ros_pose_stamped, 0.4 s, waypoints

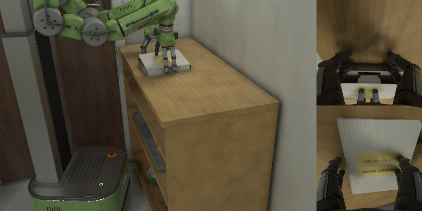R 469 28 44, -8 22 -97, -36 90 23, 126, tips 18 -74 147, 18 74 147, -18 74 146, -18 -73 147. L 414 167 22, 6 -16 -98, 93 37 0, 82, tips 19 49 147, 18 -49 147, -18 -49 147, -18 49 146. Base. Camera 591 -1445 545, -10 89 -44, 99 9 -5
right_pose: {position: {x: 0.4687, y: 0.0276, z: 0.0435}, orientation: {x: 0.185, y: -0.976, z: -0.116, w: 0.020}}
right_gripper: {position: 0.1261}
right_thumb: {thumb_x: 0.0179, thumb_y: -0.0739, thumb_z: 0.1471}
right_index: {index_x: 0.0184, index_y: 0.0743, index_z: 0.1468}
right_middle: {middle_x: -0.0184, middle_y: 0.0741, middle_z: 0.1464}
right_ring: {ring_x: -0.0184, ring_y: -0.0735, ring_z: 0.1470}
left_pose: {position: {x: 0.4140, y: 0.1666, z: 0.0217}, orientation: {x: 0.561, y: 0.823, z: -0.049, w: 0.072}}
left_gripper: {position: 0.0815}
left_thumb: {thumb_x: 0.0185, thumb_y: 0.0488, thumb_z: 0.1465}
left_index: {index_x: 0.0184, index_y: -0.0488, index_z: 0.1466}
left_middle: {middle_x: -0.0184, middle_y: -0.0490, middle_z: 0.1465}
left_ring: {ring_x: -0.0184, ring_y: 0.0489, ring_z: 0.1465}
base: {forward: 0.0000, left: 0.0000, turn_left: 0.000}

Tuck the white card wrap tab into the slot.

right_pose: {position: {x: 0.4687, y: 0.0279, z: 0.0411}, orientation: {x: 0.185, y: -0.977, z: -0.101, w: 0.018}}
right_thumb: {thumb_x: 0.0180, thumb_y: -0.0731, thumb_z: 0.1464}
right_index: {index_x: 0.0184, index_y: 0.0740, index_z: 0.1471}
right_middle: {middle_x: -0.0184, middle_y: 0.0735, middle_z: 0.1463}
right_ring: {ring_x: -0.0184, ring_y: -0.0737, ring_z: 0.1469}
left_pose: {position: {x: 0.4133, y: 0.1668, z: 0.0222}, orientation: {x: 0.561, y: 0.824, z: -0.049, w: 0.072}}
left_gripper: {position: 0.0819}
left_thumb: {thumb_x: 0.0185, thumb_y: 0.0475, thumb_z: 0.1465}
left_index: {index_x: 0.0184, index_y: -0.0491, index_z: 0.1466}
left_middle: {middle_x: -0.0184, middle_y: -0.0483, middle_z: 0.1466}
left_ring: {ring_x: -0.0184, ring_y: 0.0486, ring_z: 0.1462}
base: {forward: -0.0001, left: -0.0005, turn_left: 0.000}
